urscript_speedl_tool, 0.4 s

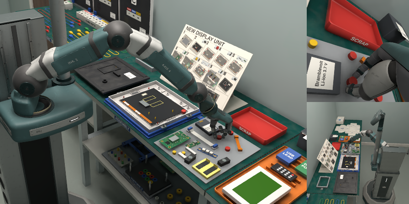R 302 878 1170, 1 100 -1, 100 0 10, 7, tips 15 32 125, 15 64 127, 7 44 74. Base. Camera 900, 2 53 85, 100 -4 0

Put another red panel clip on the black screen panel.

speedl(in_tool([0.002, 0.000, -0.022, 0.00, 0.00, 0.00]), a=5)
rq_move(255)
set_thumb([0.000, 0.002, -0.004])
set_index([0.000, 0.004, -0.001])
set_middle([0.000, 0.000, -0.008])
set_base([0.000, 0.000, 0.000])
